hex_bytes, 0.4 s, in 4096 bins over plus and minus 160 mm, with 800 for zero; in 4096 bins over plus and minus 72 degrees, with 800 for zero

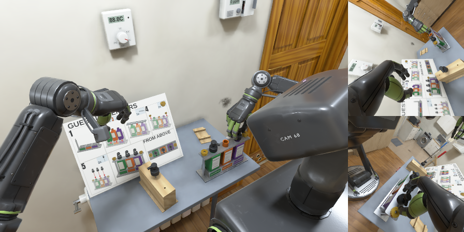R 238 566 666, -1 100 -1, -80 -1 -61, 42, tips 15 19 125, 24 75 125, 7 75 126, -10 40 66, -21 39 60. L -181 356 478, -21 90 37, -68 14 -72, 31, tips 15 -24 124, 24 -70 125, 6 -70 125, -10 -40 66, -21 -39 60. Base. Camera 1625, -2 58 82, 100 4 0

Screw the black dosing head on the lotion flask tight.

7EE80286E80C7FB42CE1780D8827EA7F67757F67FF7867EE8008008008008008007F9812804800800800ABE800800800800800800800800800800800800800800800800800800
